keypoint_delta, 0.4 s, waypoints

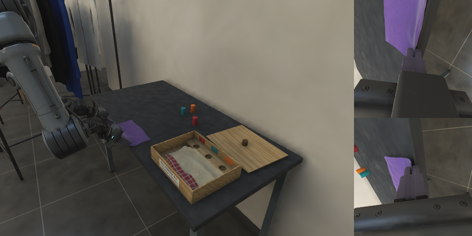R -240 625 875, 59 71 39, -59 71 -39, 2. L -355 625 1051, 59 71 39, -59 71 -39, 2. Base. Camera 1402, 0 48 88, 100 -1 0

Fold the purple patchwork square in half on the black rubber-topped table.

R497501498511488507490513493 L497501498490513493512487507 B500500500
